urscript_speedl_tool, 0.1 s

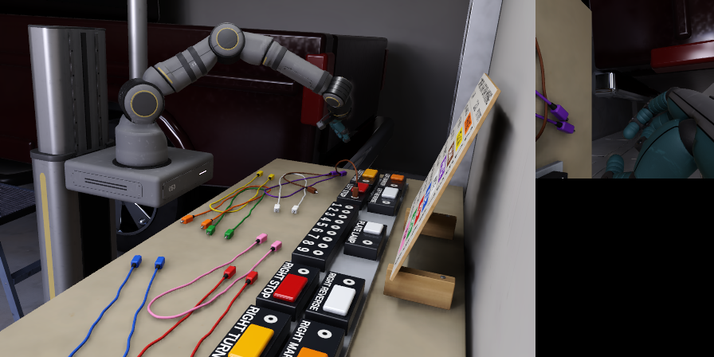R 247 298 1406, 49 85 20, -25 -8 97, 11, tips 14 23 91, 14 56 92, 5 36 62. Base. Camera 432, 2 29 96, 100 -6 0

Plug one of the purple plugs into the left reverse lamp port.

speedl(in_tool([0.009, 0.094, 0.096, -0.02, -0.46, -0.66]), a=5)
rq_move(220)
set_thumb([0.000, 0.000, 0.000])
set_index([0.000, 0.000, 0.000])
set_middle([0.000, 0.000, 0.000])
set_base([0.000, 0.000, 0.00])
